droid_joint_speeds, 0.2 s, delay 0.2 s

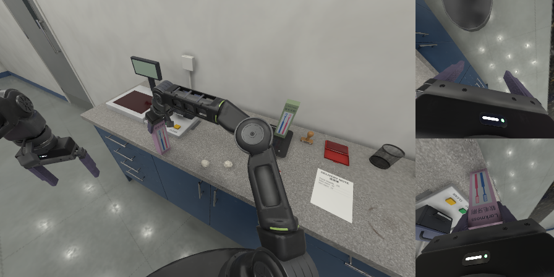R joints -2 53 44 63 -56 60 12, 698 56 163, 42 27 -87, -54 84 0, 62. L joints -66 5 -72 96 -15 81 -3, 445 311 217, 0 0 -100, 0 100 0, 110. Torso joints 567. Camera 52 -21 669, 69 -19 -70, -26 -96 0

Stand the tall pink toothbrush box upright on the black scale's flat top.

[-0.04, -0.05, 0.04, -0.17, 0.09, 0.17, -0.09, 0.47, -0.01, -0.01, 0.00, 0.00, -0.01, 0.00, 0.01, 0.00, 0.000]
